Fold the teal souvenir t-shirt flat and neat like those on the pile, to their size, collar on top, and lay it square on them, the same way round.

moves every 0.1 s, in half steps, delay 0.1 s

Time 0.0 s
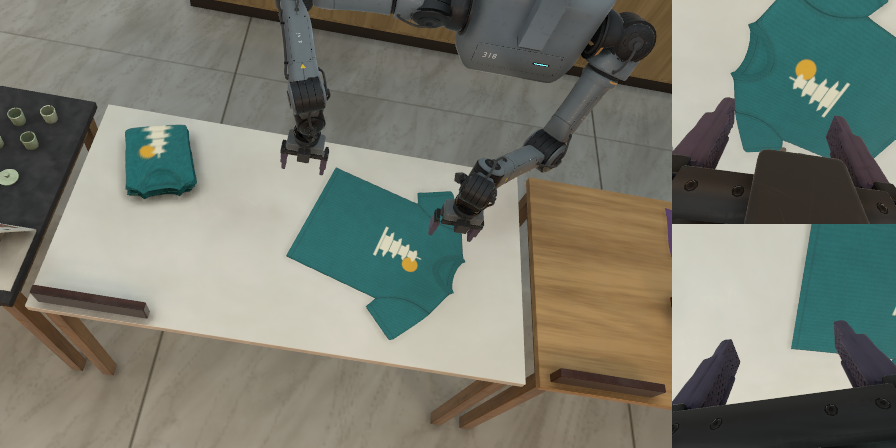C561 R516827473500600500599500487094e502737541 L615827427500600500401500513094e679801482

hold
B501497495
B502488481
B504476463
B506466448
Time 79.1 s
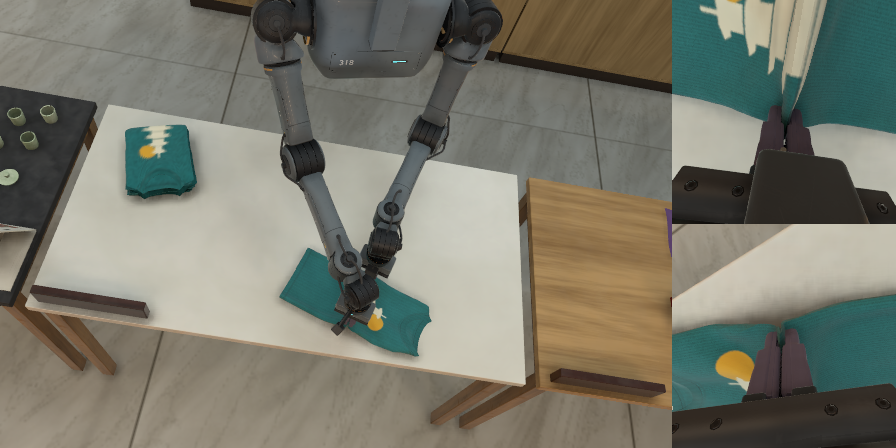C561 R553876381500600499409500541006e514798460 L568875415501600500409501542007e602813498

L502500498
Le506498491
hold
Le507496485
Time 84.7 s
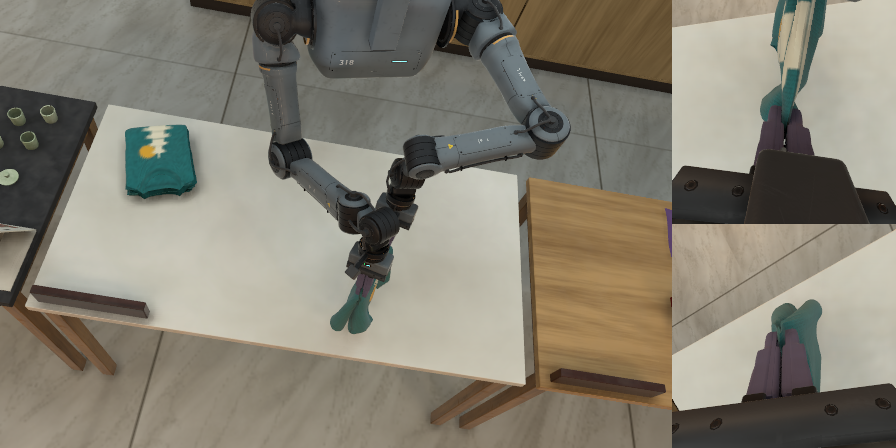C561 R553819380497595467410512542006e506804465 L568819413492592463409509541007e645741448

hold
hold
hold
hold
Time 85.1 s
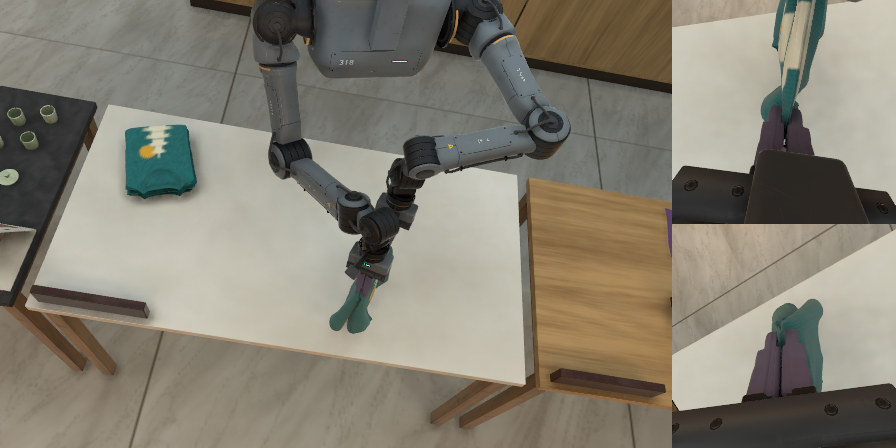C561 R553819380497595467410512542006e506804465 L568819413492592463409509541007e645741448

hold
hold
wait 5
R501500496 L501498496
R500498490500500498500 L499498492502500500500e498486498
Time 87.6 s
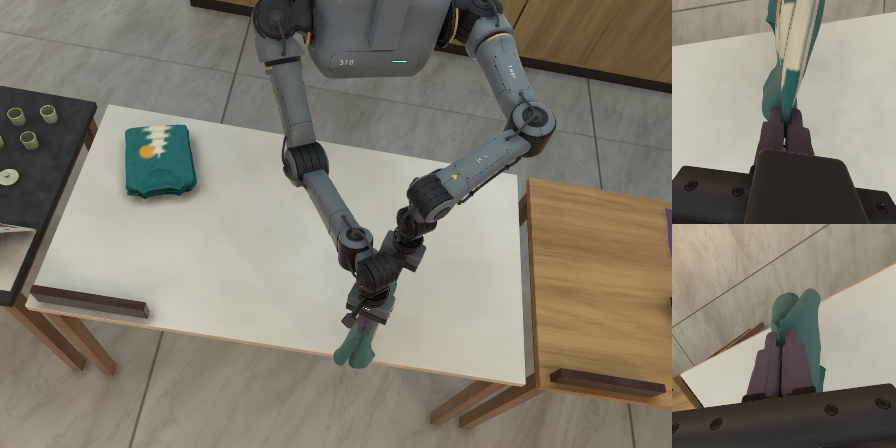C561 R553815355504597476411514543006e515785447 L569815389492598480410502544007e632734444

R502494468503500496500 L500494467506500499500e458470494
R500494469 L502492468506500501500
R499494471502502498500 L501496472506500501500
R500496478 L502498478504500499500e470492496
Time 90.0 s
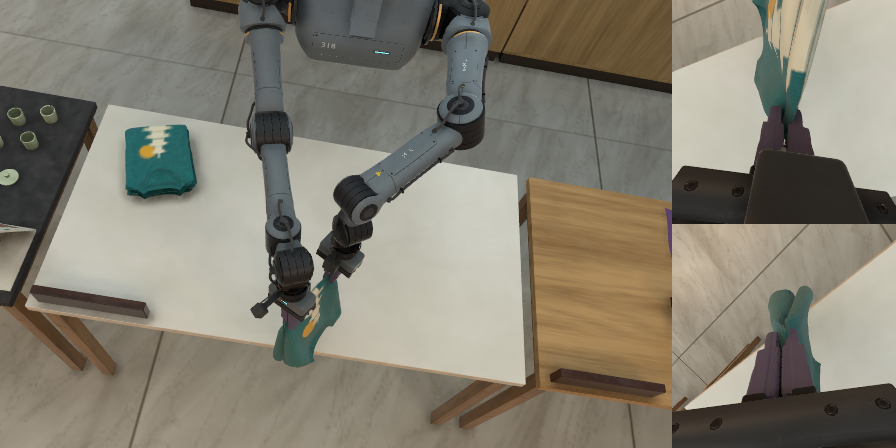C561 R505813359503598479424516563006e491770460 L528813388490599491423498563007e589728442

B470485424
B470485422
B470486421
B470486423
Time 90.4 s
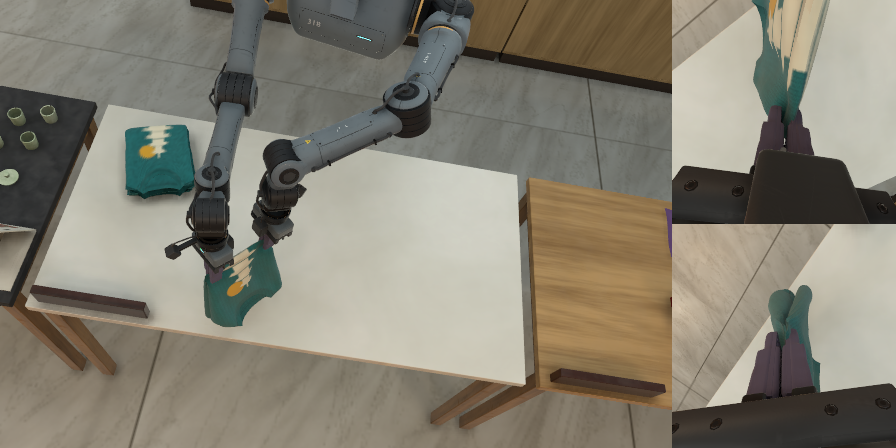C561 R459813387498598479440516579006e469770489 L488813410488599493439498579007e560728448

B470486425
B472486429
B475487434
B477489441
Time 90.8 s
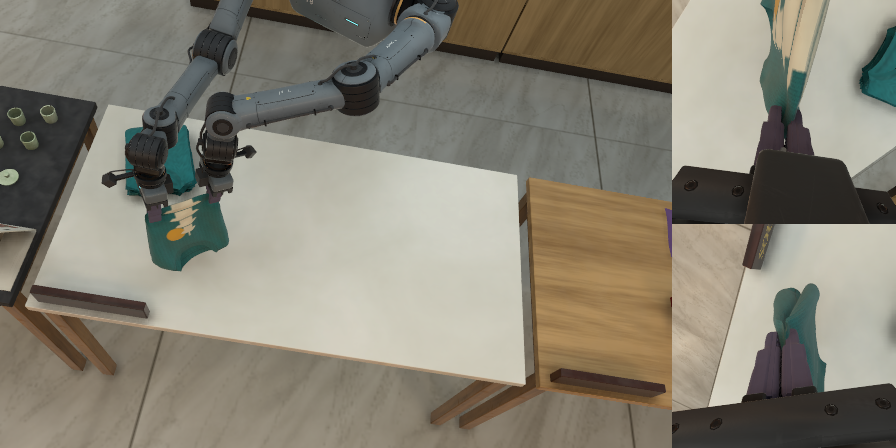C561 R421813425493598480460516590006e454770521 L455813441487599496459498591007e534728461

B480490448
B483491456
B487493466
B491495476
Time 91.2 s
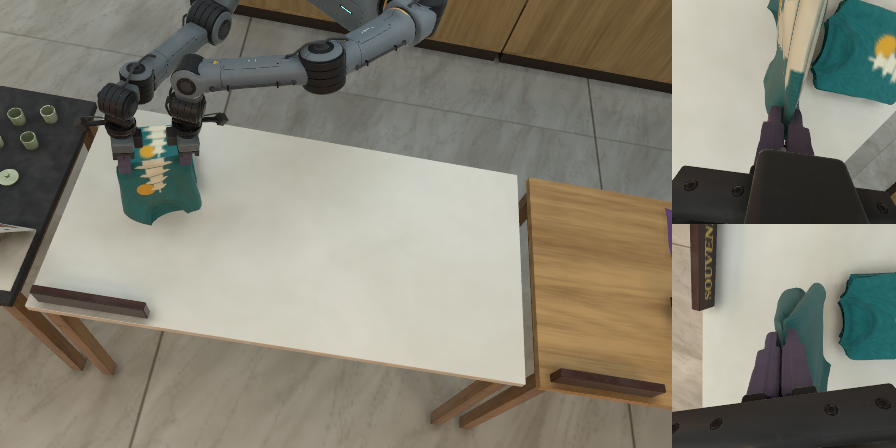C561 R401813457490598481475516596006e449770546 L437813466486599498475498597007e518728473

B495497485
hold
hold
L500500498
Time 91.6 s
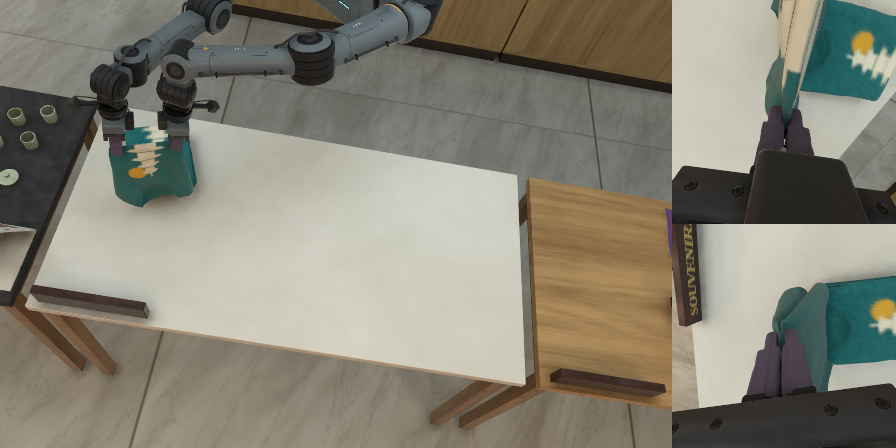C561 R395813467489598482480516597006e448770554 L432813475486599499480498598007e513728477

hold
hold
hold
hold
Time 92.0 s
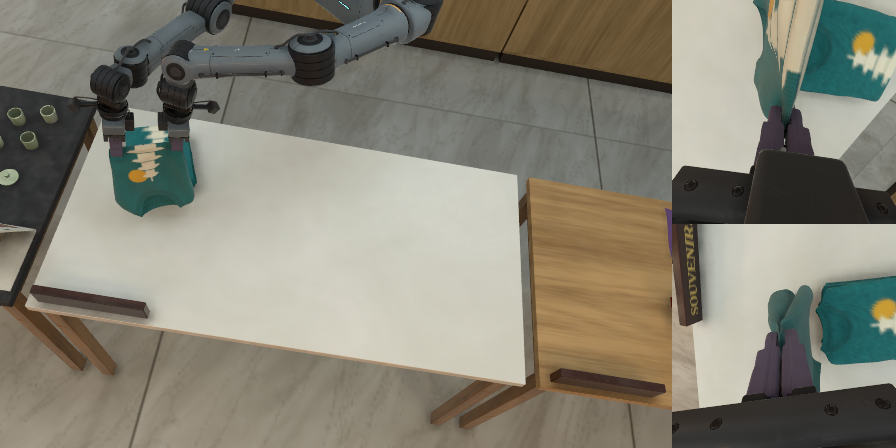C561 R395813466489598482480516597006e448770553 L432813474486599499480498598007e513728477

hold
hold
hold
hold
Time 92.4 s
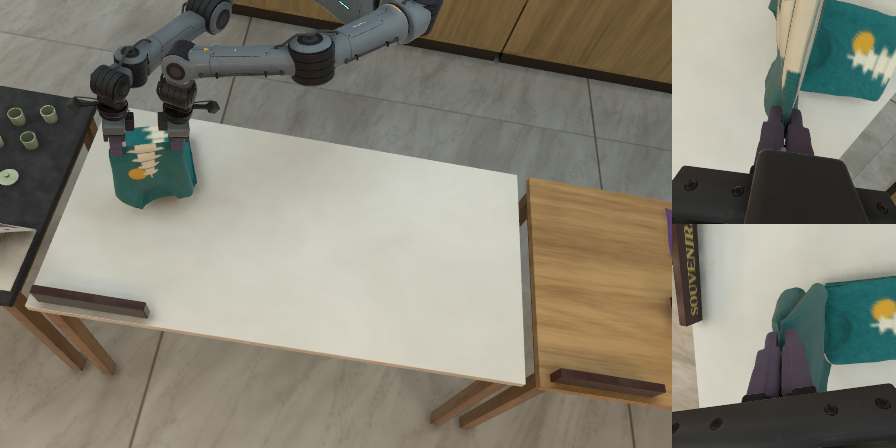C561 R395813466489598482480516597006e448770553 L432813474486599499480498598007e513728477

hold
hold
hold
hold
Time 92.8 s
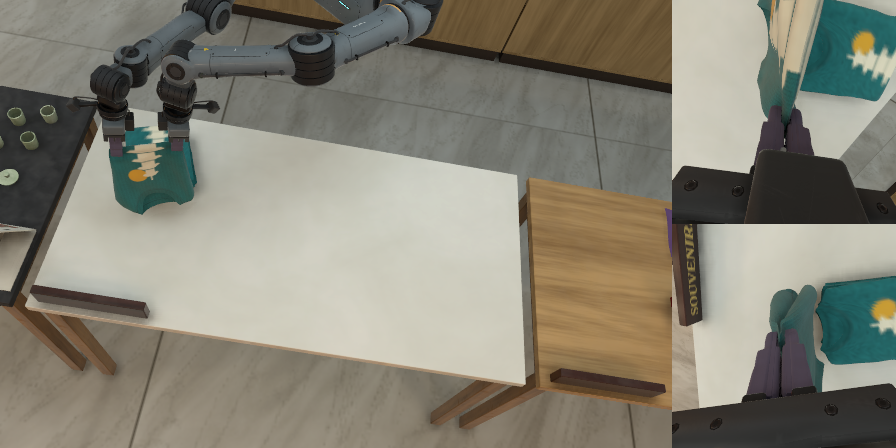C561 R395813466489598482480516597006e448770553 L432813474486599499480498598007e513728477

hold
hold
hold
hold
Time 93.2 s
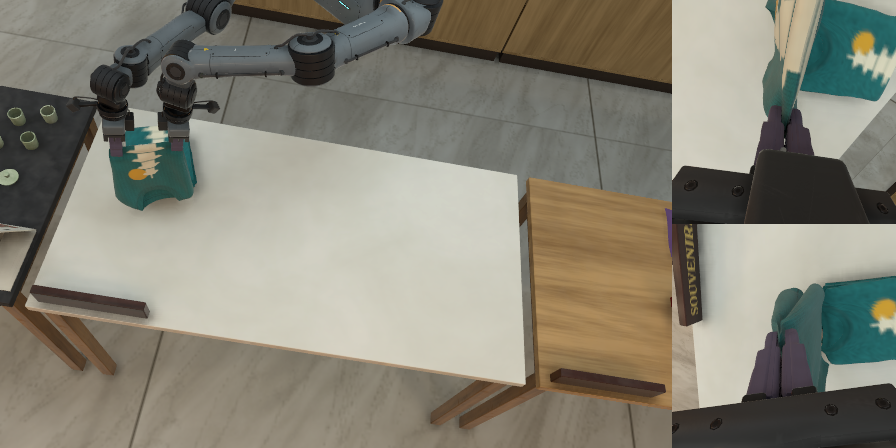C561 R395813466489598482480516597006e448770553 L432813474486599499480498598007e513728477

hold
hold
hold
hold
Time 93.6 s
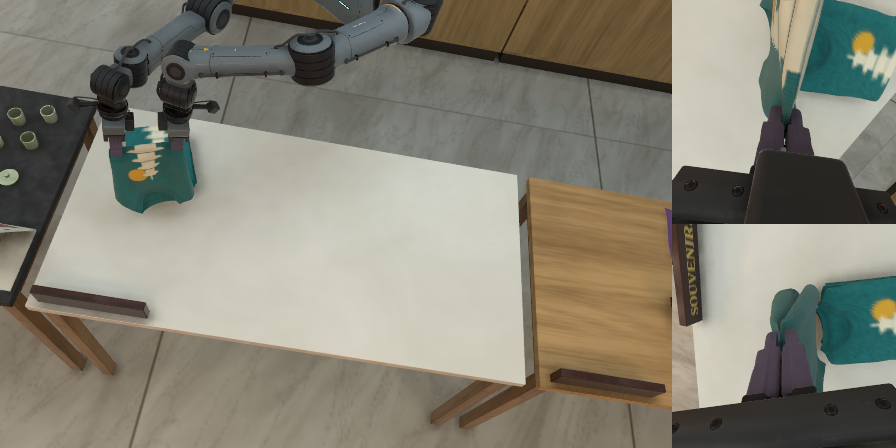C561 R395813466489598482480516597006e448770553 L432813474486599499480498598007e513728477

hold
hold
hold
R502504498 L502504498
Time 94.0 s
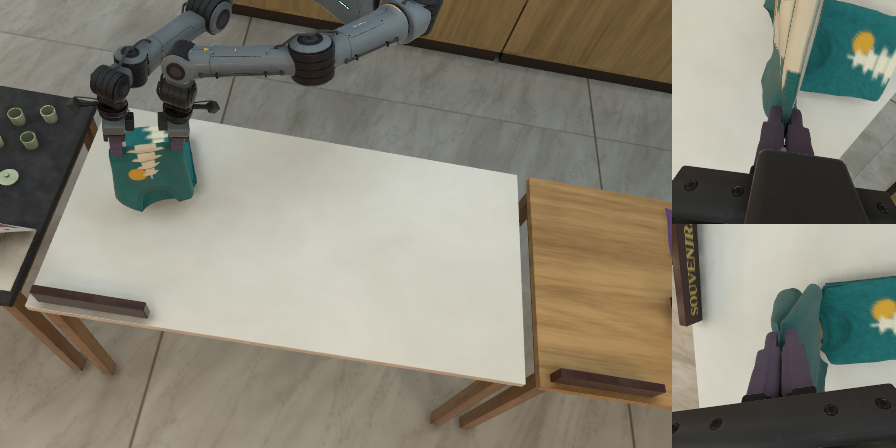C561 R395813466489598482480516597006e448770553 L432813474486599499480498598007e513728477

R503508496 L504508499
R503514496 L504512499
R502514498 L502514500
R502518500 L502518500
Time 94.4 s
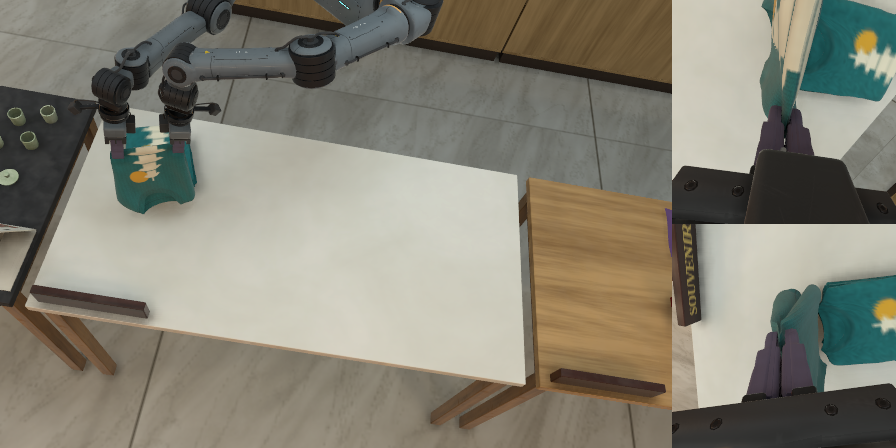C561 R396815466489598482480516597006e448770553 L433815474486599499480498598007e514729476

R504522503 L504522503
R504524503 L504524503
R503524505 L503524505
R501524508 L503524507
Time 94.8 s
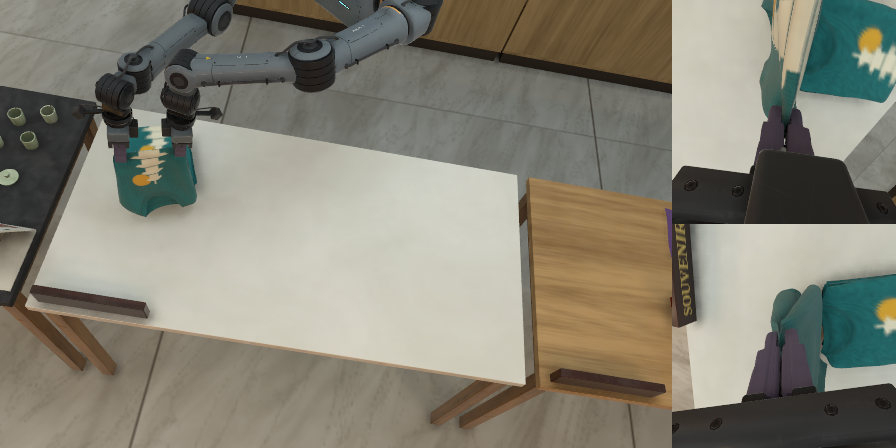C561 R397820466489598482480516597006e449772554 L433820474486599499480498598007e514732476

R501522514 L501522514
R500520522 L500520522
R497518528 L497518528
R495516528 L495514528
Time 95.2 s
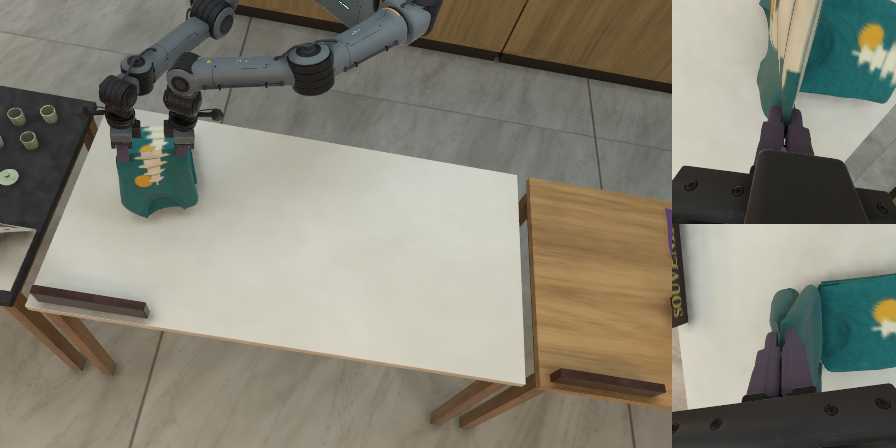C561 R397825470489598482480516597006e449777557 L433825478486599499480498598007e514735476

R495514528 L495512528
R495512528 L495512528498502502500
R495512529498500500500 L495512529
R493510529 L495510529498500502500
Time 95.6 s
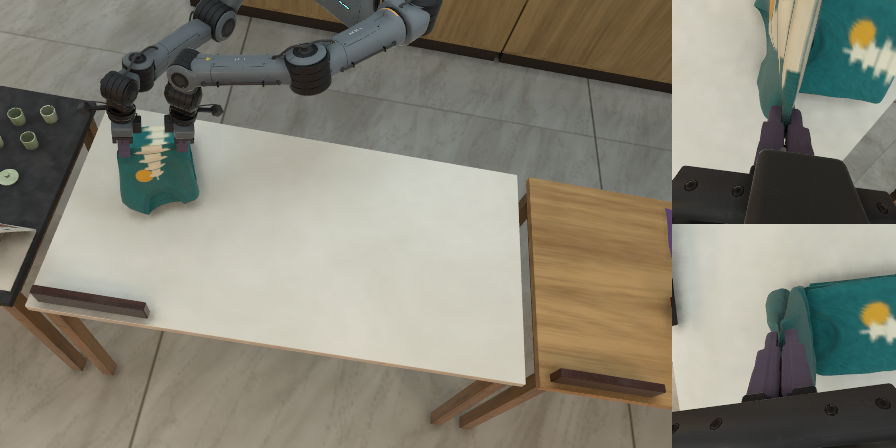C561 R396828476489598481480516597006e450784561 L432828484486599498480499598007e512737478

R493510529498500502500 L495510529
R495512528 L493510527498500502500
R495514528 L493512527
R493514525500502502500 L493514527
